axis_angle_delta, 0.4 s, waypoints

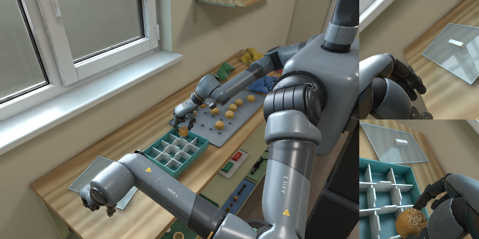R 503 61 113, 2 2 -100, 65 76 3, 21, tips 16 21 123, 26 72 125, 6 44 66, -13 41 57. L 399 539 169, 0 0 -100, -100 0 0, 29, tips 17 -24 123, 26 -70 125, 6 -70 124, -13 -40 67. Base. Camera -57 740 801, 52 -62 -59, -77 -64 -1

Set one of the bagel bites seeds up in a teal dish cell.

right position: -3.9 8.7 -0.2; rotation: 0.12 -0.13 -0.98 6.7; gripper: 0.6; thumb: 0.2 1.0 -0.2; index: -0.1 -0.9 -0.2; middle: 0.0 0.0 -0.2; ring: 0.0 0.1 -0.1
left position: 0.0 0.0 -0.1; gripper: 2.9; thumb: 0.0 0.0 0.0; index: 0.0 0.0 -0.1; middle: 0.0 0.0 0.0; ring: 0.0 0.0 0.0
base: 0.0 0.0 0.0
